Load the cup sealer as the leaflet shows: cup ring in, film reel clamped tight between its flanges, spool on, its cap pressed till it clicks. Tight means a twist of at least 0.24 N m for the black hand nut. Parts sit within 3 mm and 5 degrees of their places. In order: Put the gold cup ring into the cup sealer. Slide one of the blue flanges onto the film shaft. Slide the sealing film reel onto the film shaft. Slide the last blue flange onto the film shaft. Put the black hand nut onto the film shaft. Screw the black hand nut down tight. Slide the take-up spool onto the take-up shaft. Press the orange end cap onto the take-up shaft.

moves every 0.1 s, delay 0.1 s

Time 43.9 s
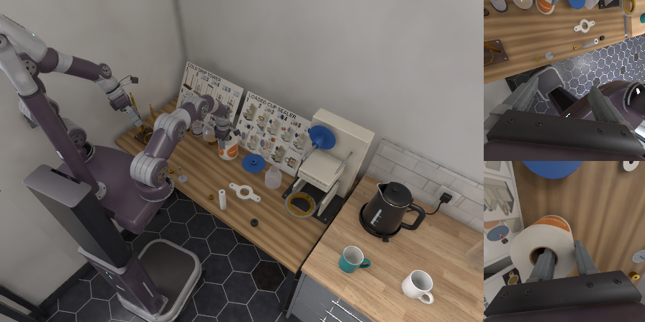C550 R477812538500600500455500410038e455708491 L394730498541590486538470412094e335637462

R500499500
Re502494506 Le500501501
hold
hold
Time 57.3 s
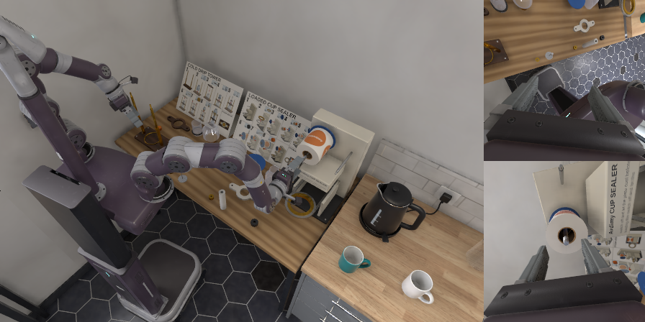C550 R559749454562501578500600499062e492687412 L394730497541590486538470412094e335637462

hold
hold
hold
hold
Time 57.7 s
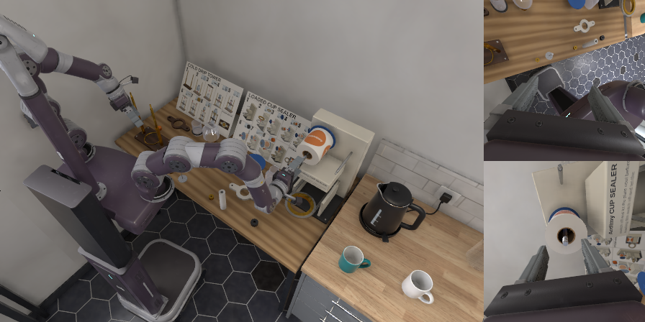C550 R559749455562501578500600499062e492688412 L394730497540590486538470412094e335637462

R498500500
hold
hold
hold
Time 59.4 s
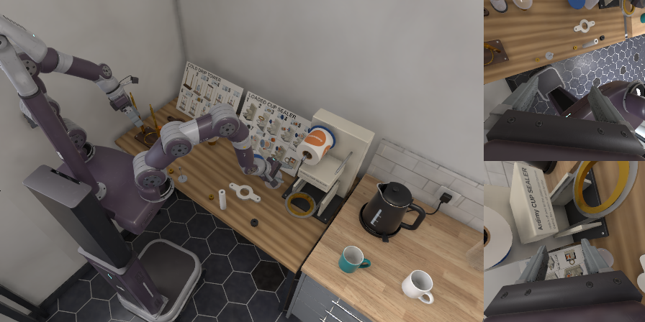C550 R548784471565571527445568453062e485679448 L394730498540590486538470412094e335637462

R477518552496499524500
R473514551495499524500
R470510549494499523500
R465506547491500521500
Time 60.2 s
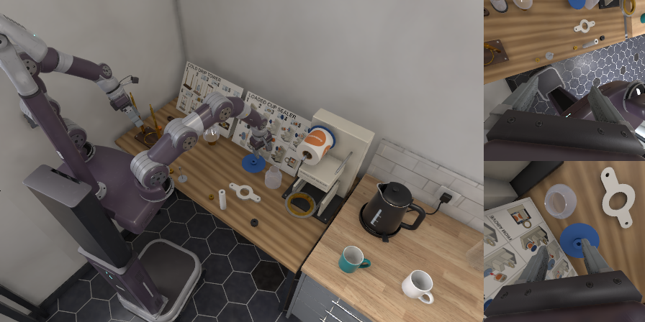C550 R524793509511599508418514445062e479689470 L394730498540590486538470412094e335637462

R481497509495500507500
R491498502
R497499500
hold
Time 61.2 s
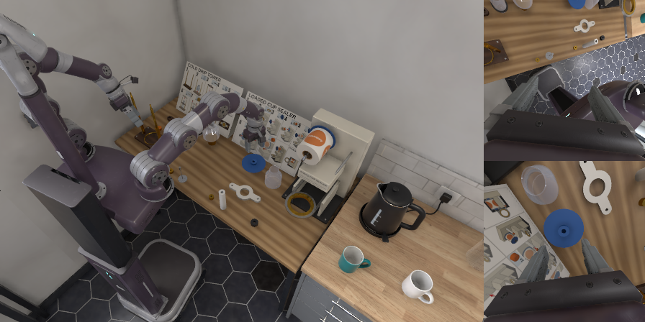C550 R515792515500600500417500445062e476693475 L394730498541590486538470412094e335637462

hold
hold
hold
R499508500
R499519500
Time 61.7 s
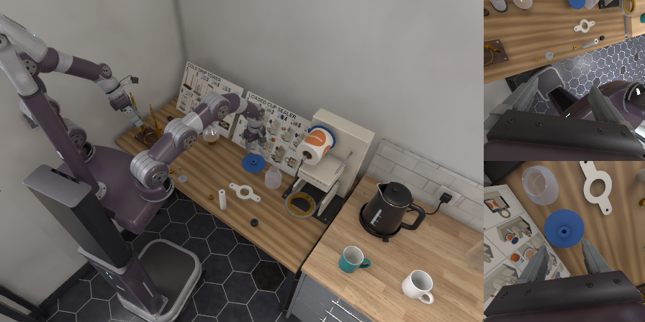C550 R515792515500600500417500445062e477693475 L394730498540590486538470412094e335637462

R499533500
R499541501
R498538500
R498530499
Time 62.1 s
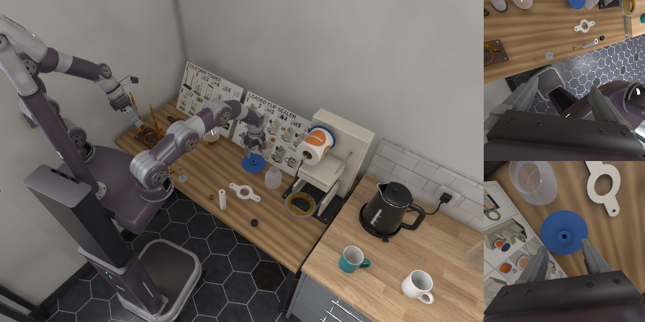C550 R515807515499600500417499445062e478707477 L394730498541590486538470412094e335637462

R498525499
R499522499
R499516500
R499509500
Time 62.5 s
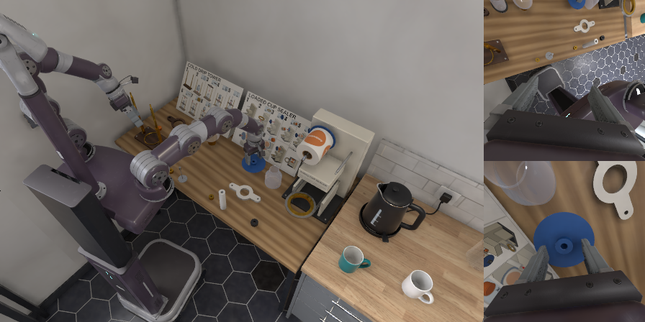C550 R515817515499600500417499445062e479714478 L394730498541590486538470412094e335637462

R499504500
hold
hold
R499498499500500500460
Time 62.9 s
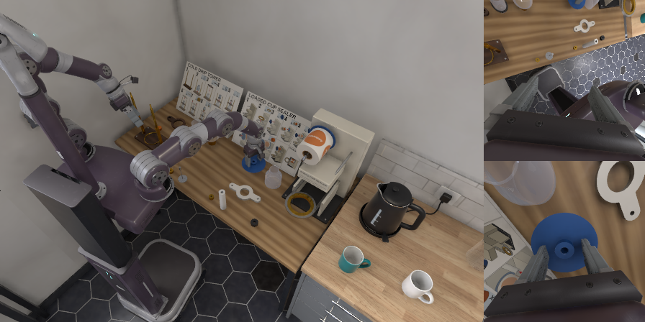C550 R515820515500600500417500445062e479717478 L394730498540590486538470412094e335637462

R499498499500500500460
R499499499500500500460
hold
hold
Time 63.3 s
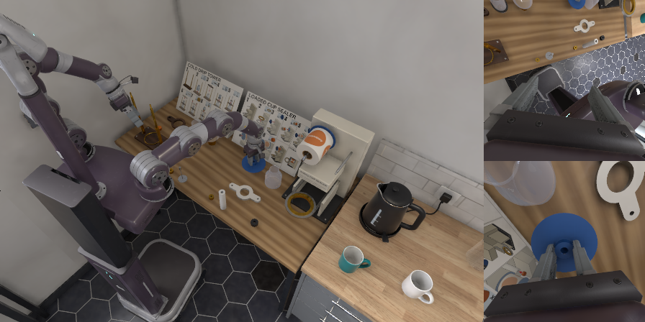C550 R515820515500600500417500445033e479716478 L394730498541590486538470412094e335637462

hold
R499494499
R499488499
R499476500
R499467500
R499458500
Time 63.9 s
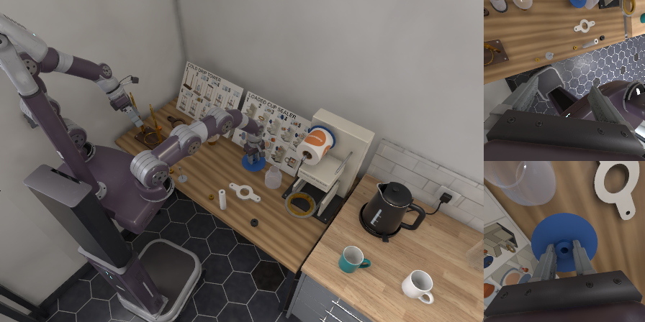C550 R515815515500600500417500445032e479712478 L394730498540590486538470412094e335637462

R498454498500500499500
R496456492501499498500
R493461484502498496500
R489467472505497493500
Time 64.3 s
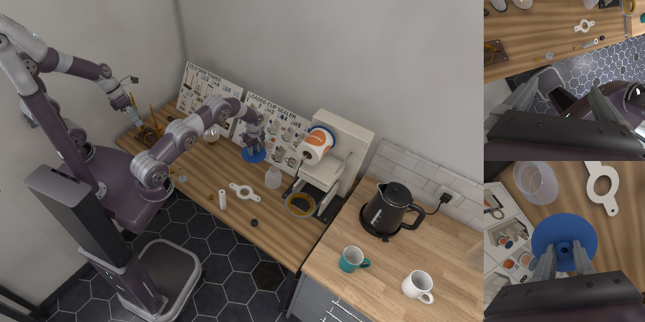C550 R515798514502600501417502444032e477695475 L394730498540590486538470412094e335637462

R487472463508496489500
R488473457510495486500
R491472455511494484500
R494473462511494484500e482470464 Le500499500
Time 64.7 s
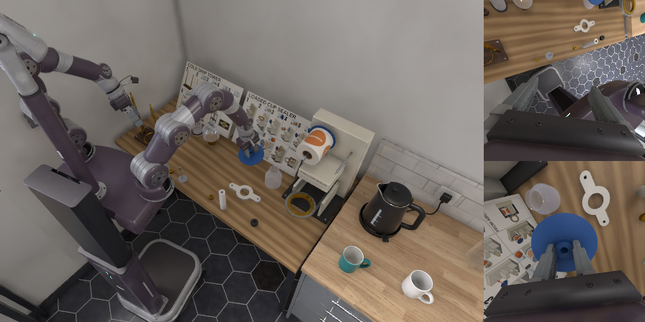C550 R511786500517598513422522441032e471673465 L394730498540590486538470412094e335637462

R498476469511494484500e482481466 Le500499500
R503476472511494484500
R507471471512493482500
R512466470515492479500
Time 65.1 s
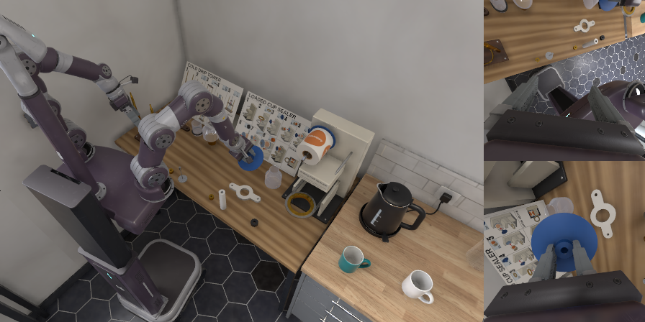C550 R510775485538587532436550441032e464662450 L394730498540590486538470412094e335637462

R517463470516492477500
R521462471517492476500
R525462470517492476500
R527462467517492476500
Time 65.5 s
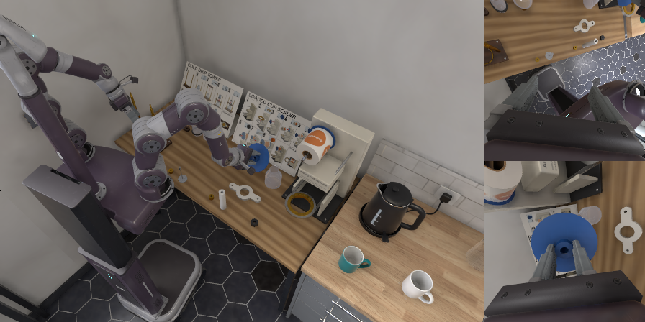C550 R517760472558561555465579450032e464659434 L394730497541590486538470412094e335637462

R527463464517492477500
R526464462516493477500
R521468463514494480500
R516472467512495483500
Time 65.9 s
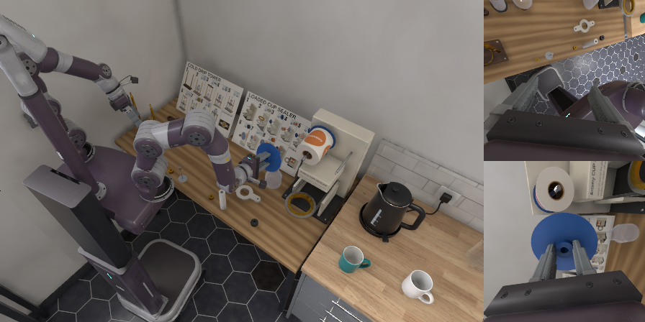C550 R528744458564525572499595468032e470665416 L394730497541590486538470412094e335637462

R510479476509496487500
R506487485506498492500
R503494493503499496500
hold
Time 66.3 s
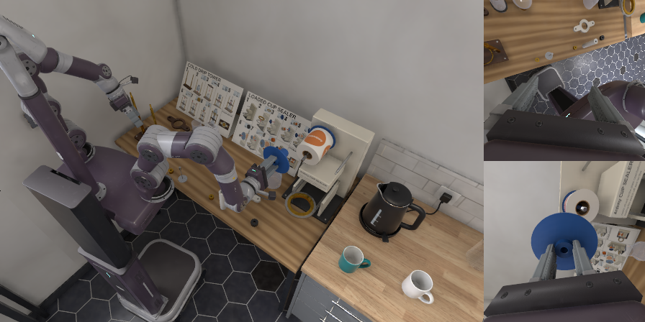C550 R533735446562502578520596482032e474670406 L394730497541590486538470412094e335637462

hold
hold
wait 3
R498499501
hold
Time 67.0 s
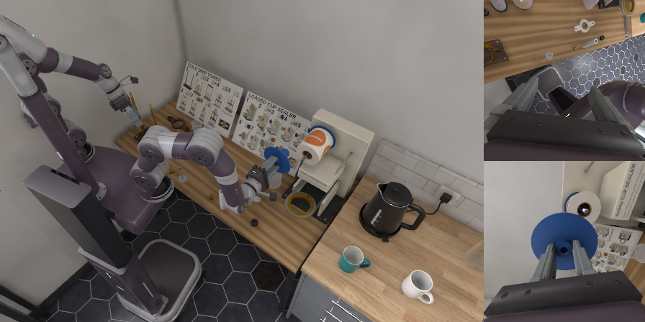C550 R534735446562501578520596482032e474671406 L394730497540590486538470412094e335637462

hold
hold
R503502500
R508507499
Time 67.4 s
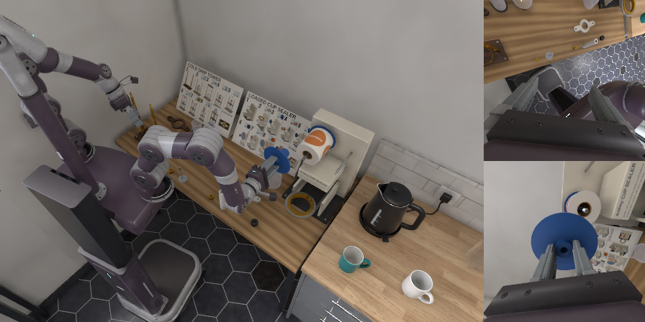C550 R534736446562501579520596482032e475671406 L394730497541590486538470412094e335637462

R517514497500498500500
R524521495500497500500
R527524494501498500500
R526523494501499499500
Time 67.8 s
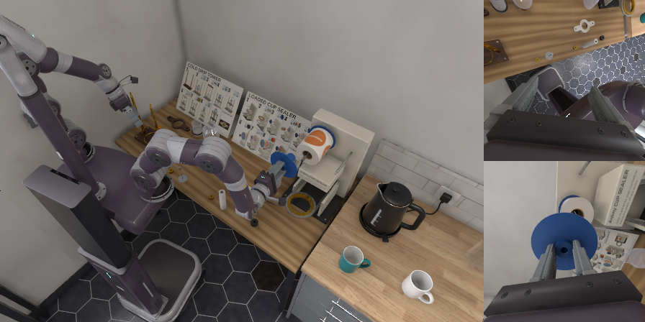C550 R542743445559501581521596484032e480678405 L394730497541590486538470412094e335637462

R519517496500499499500
R510510498
R503503499
R500500500500500500500
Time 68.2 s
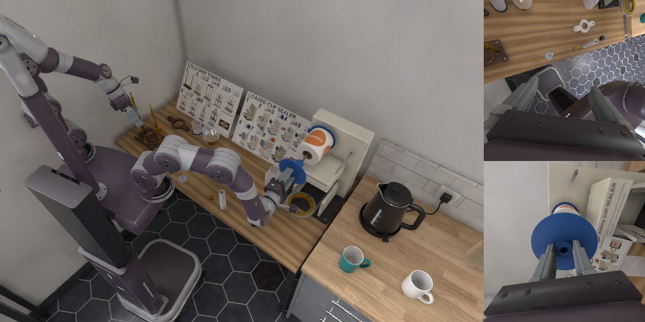C550 R550750443558500582522596484032e486688403 L394730497541590486538470412094e335637462

R499499500
hold
hold
R500499502
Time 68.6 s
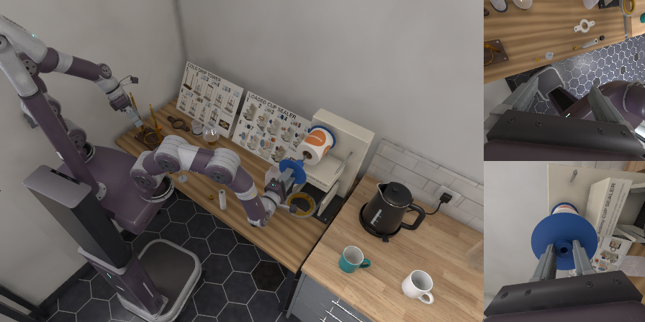C550 R550750443557500582522596484032e486688403 L394730497540590486538470412094e335637462

R502499505
R503499506
R504498507
R504498508
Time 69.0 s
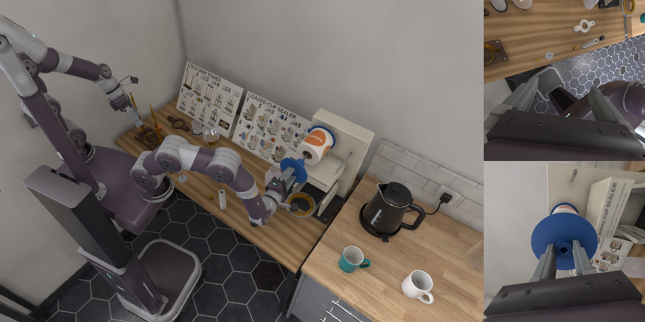C550 R551750445557500582522596484032e487689404 L394730497541590486538470412094e335637462

R505499508
R504499506
R502499504
R500499502
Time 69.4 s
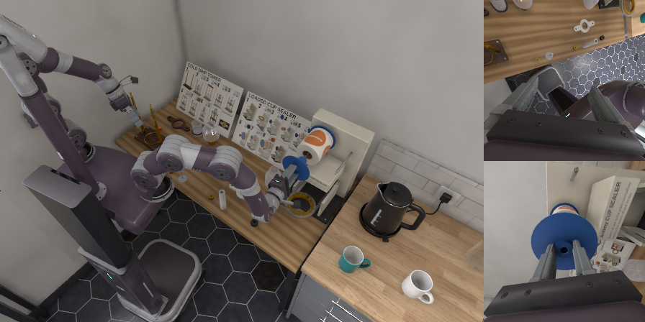C550 R554750448557500582522596484032e488689406 L394730497540590486538470412094e335637462

hold
hold
R503498505
R506498510
R507499511
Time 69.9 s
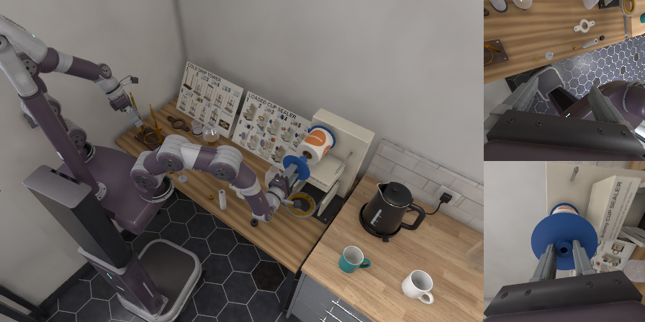C550 R554750449557500582522596484032e488690407 L394730497541590486538470412094e335637462

R506499509500500501500
R505499508
R505499508
R505499508
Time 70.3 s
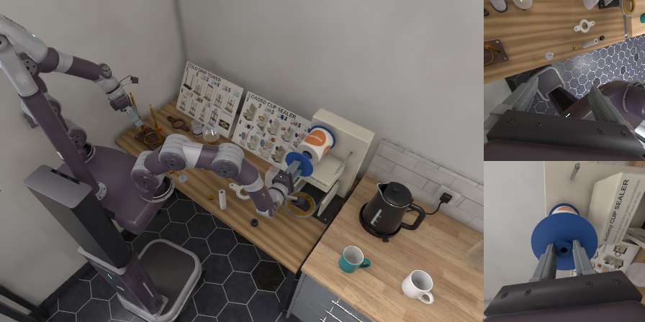C550 R558750453557501582521597485032e490690410 L394730497541590486538470412094e335637462

R504499507
R503499505
R502499504
hold
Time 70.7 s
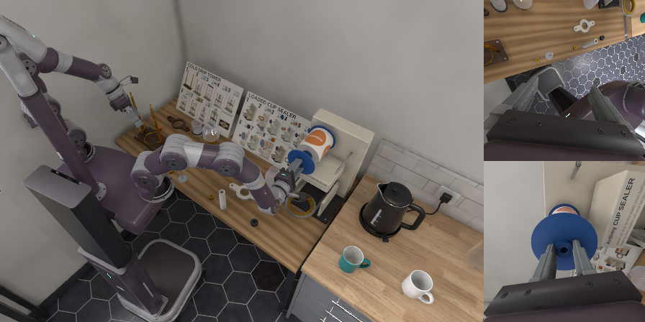C550 R560750456557500582521597485032e491691412 L394730497541590486538470412094e335637462

hold
hold
hold
R502499505
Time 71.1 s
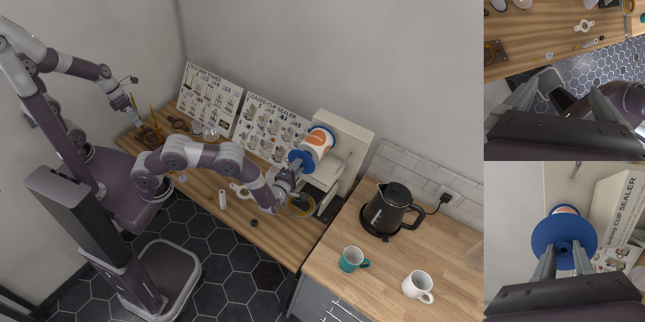C550 R560750456557500582521597485032e491692412 L394730497541590486538470412094e335637462

R506499509
R510499514
R513499518
R514499518
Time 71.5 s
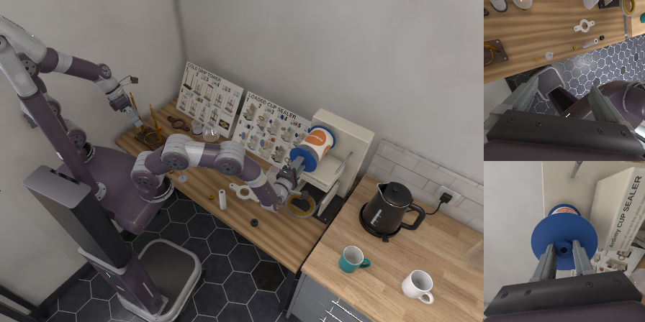C550 R563750460557500582521597485032e492693416 L394730497541590486538470412094e335637462

R511499514
R508499510
R505499506
R502499503
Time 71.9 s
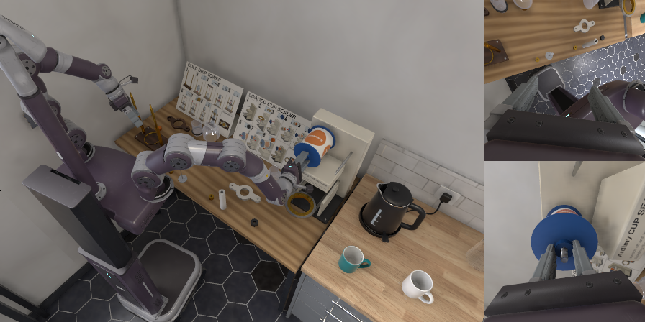C550 R567750466557501582521597485032e493695418 L394730497541590486538470412094e335637462

hold
hold
hold
R502500502500500500523
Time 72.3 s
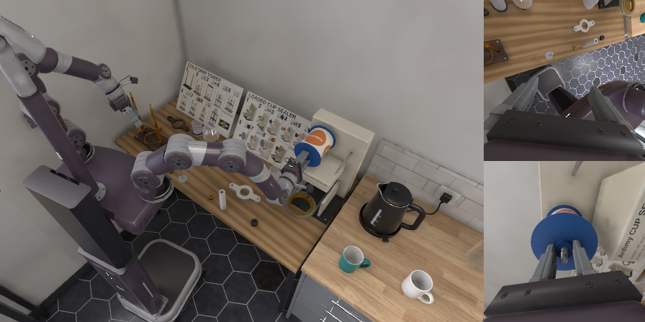C550 R567750466557501582521597485032e493695418 L394730497541590486538470412094e335637462

R501500501
R499500500
R496498497
R493497493
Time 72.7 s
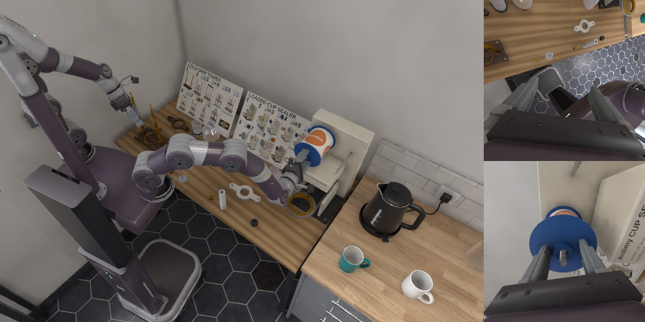C550 R568750466557501582521597485055e493695418 L394730498540590486538470412094e335637462

R490498489
R485499481
R481499475
R483499478
